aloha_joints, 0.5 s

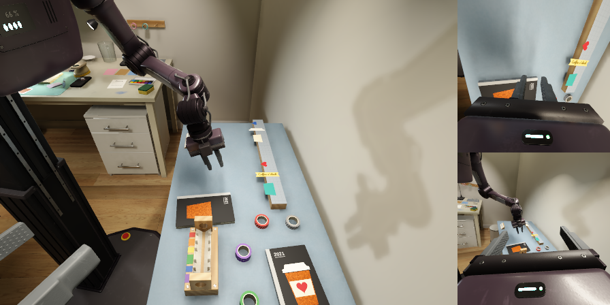R joints -24 108 -42 102 69 62 -105, 364 -319 414, 27 96 -7, 92 -24 31, 110. L joints 7 31 -35 101 -50 -70 14, 429 154 109, 29 6 -95, 92 25 30, 29. Torso joints 920. Base. Camera 547 -402 628, -10 77 -63, 99 16 3
[0.124, 0.534, -0.607, 1.766, -0.880, -1.218, 0.252, 0.27, -0.414, 1.891, -0.735, 1.789, 1.210, 1.079, -1.829, 1.00, 0.920, 0.000, 0.000, 0.000]

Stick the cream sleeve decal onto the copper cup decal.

[0.164, 0.948, -0.835, 1.815, -0.341, -0.917, 0.049, 0.15, -0.413, 1.889, -0.736, 1.786, 1.211, 1.081, -1.828, 1.00, 0.920, 0.000, 0.000, 0.000]
